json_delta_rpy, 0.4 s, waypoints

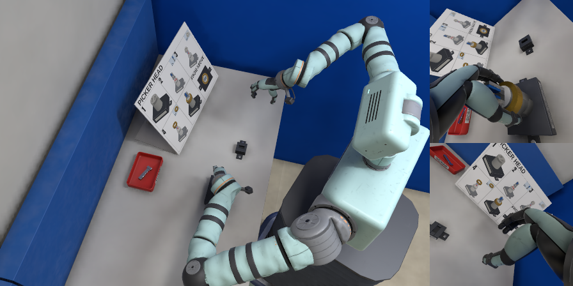R 415 -196 228, 0 0 -100, 99 17 0, 54, tips 13 6 104, 18 72 105, 4 72 106. L 385 112 95, -2 0 -100, -74 68 2, 64, tips 12 -1 105, 18 -78 105, 4 -78 105. Base. Camera 117 615 1397, 25 -42 -87, -83 -56 3

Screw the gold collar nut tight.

{"right": {"position": {"x": 0.2, "y": -1.4, "z": -0.6}, "thumb": {"thumb_x": 0.1, "thumb_y": -0.8, "thumb_z": 0.0}, "index": {"index_x": 0.0, "index_y": 1.0, "index_z": 0.0}, "middle": {"middle_x": 0.0, "middle_y": -0.1, "middle_z": 0.0}}, "left": {"position": {"x": 1.3, "y": 0.2, "z": 0.9}, "rotation": {"roll": -0.1, "pitch": -1.1, "yaw": 50.9}, "thumb": {"thumb_x": 0.0, "thumb_y": 0.5, "thumb_z": -0.1}, "index": {"index_x": 0.0, "index_y": -0.6, "index_z": 0.0}, "middle": {"middle_x": 0.0, "middle_y": -0.3, "middle_z": -0.1}}, "base": {"forward": 0.5, "left": -0.1, "turn_left": 0.0}}
